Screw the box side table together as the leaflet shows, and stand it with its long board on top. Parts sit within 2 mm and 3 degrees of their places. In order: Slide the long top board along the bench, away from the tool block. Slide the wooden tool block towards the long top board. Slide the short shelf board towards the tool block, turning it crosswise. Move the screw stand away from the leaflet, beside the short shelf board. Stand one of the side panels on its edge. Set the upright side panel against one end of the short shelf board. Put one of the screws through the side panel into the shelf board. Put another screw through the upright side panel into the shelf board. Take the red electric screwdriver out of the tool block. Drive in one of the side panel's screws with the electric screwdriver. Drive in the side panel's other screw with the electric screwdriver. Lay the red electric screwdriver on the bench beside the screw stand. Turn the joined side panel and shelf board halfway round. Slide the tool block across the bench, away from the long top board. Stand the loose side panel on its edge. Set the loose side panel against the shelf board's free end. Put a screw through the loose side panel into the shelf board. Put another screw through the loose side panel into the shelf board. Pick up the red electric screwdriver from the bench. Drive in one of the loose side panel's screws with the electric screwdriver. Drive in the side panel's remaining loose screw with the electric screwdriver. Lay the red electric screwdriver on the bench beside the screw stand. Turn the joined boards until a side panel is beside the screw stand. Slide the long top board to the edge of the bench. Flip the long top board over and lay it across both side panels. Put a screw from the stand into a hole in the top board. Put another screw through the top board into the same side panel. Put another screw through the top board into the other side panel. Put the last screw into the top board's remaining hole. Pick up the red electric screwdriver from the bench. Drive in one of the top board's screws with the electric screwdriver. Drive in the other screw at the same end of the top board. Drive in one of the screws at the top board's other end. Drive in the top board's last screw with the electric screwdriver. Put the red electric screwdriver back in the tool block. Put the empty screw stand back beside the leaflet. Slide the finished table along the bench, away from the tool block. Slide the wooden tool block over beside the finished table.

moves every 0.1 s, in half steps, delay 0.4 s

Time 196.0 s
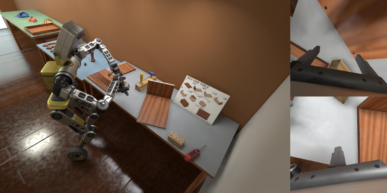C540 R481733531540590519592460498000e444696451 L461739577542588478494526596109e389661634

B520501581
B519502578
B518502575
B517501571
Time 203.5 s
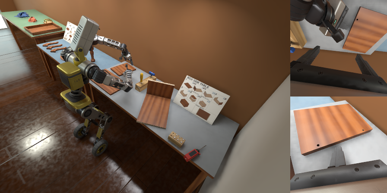C540 R469754641486563576587472540000e478711527 L476710635527591530432496573109e390646619

R524452474 L500478500
R517466483 L500486500
hold
hold
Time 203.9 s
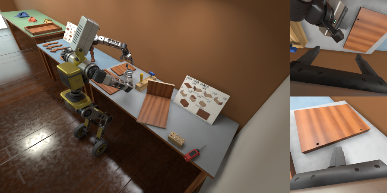C540 R471750638486563576587472540000e481710524 L476706635527591531432495573109e390644618

hold
R490504505487502485500 L495498538497498494500
R481506510476504472500 L488498575491498487500
R479502516471506466500 L474506592487498483500
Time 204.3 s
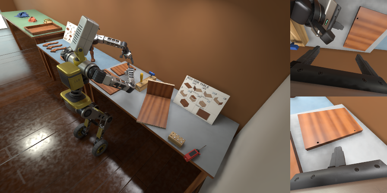C540 R474745635486563576587472540000e484708521 L476704634527591530432496573109e390644618

R481504514471506466500 L463518581485500485500
R481502512471506464500 L454532569487500487500e442522543
R483502513473506468500 L447544560487502489500
R489498507484504479500 L444554552489502491500
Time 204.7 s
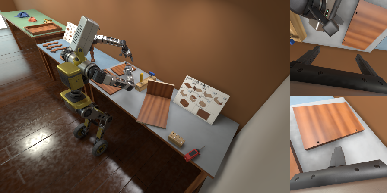C540 R471746637499575566583464543000e482705529 L473704647533591526431505572109e384647624

L442558545491502493500
R500500500498500500500 L443562539491502493500
L443564537492502495500
L443566537494502496500
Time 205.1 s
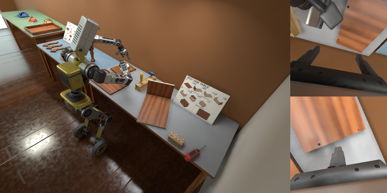C540 R467746640519584552575454547000e476700541 L462713661541590517433518572109e371653633

L443566535496502496500
L445568538496502498500
R500504500 L449568536
R498516502 L470562522
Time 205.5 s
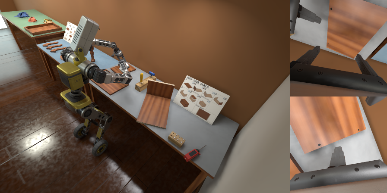C540 R467746640519584551575454548000e476700542 L450727669545589511435524572109e360662638

R496528504 L492554505500500498500
R496534504 L504548496
R496534506 L504540494
R493524507 L507528493
